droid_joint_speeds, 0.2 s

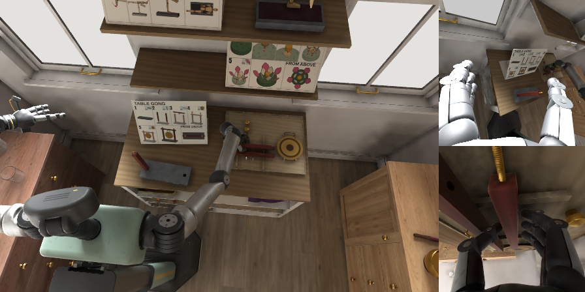R joints 49 29 -29 39 -48 -75 47, 650 -517 40, 0 -49 -87, 100 0 0, 33, tips 0 -26 145, 23 24 147, 0 25 147, -23 24 147. L joints 71 95 -41 118 -58 24 -147, 522 364 505, 64 -51 -58, -31 -86 42, 126, tips 0 76 145, 23 -74 147, 0 -74 147, -23 -74 147. Torso joints 814. Base. Camera 17 -424 1479, 39 4 -92, 9 -100 0

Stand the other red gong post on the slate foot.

[0.00, 0.00, -0.01, -0.02, 0.02, 0.01, -0.02, 0.76, 0.000, 0.008, -0.002, 0.000, -0.011, -0.002, 0.000, -0.008, -0.002, 0.000, -0.010, -0.002, 0.00, 0.00, 0.00, 0.00, 0.00, 0.00, 0.00, 0.00, 0.000, 0.000, 0.000, 0.000, 0.000, 0.000, 0.000, 0.000, 0.000, 0.000, 0.000, 0.000, 0.000, 0.000, 0.000, 0.00]
